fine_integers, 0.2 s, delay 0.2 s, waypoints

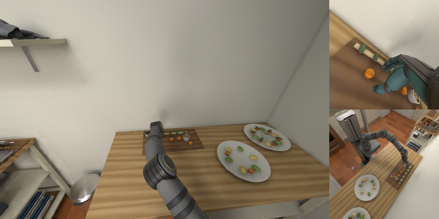R 663 134 56, -1 -1 -100, 97 -26 -1, 52, tips 13 7 104, 18 71 105, 3 72 105. Base. Camera 30 152 688, 85 -8 -52, -9 -100 0
66303,13403,5571,-24892,-19159,179,5187,1256,698,10440,1826,7112,10519,295,7177,10509,0,0,0

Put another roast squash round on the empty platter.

67369,15582,4359,-24890,-19164,56,5256,1294,643,10395,1823,7133,10519,299,7197,10512,11,12,0
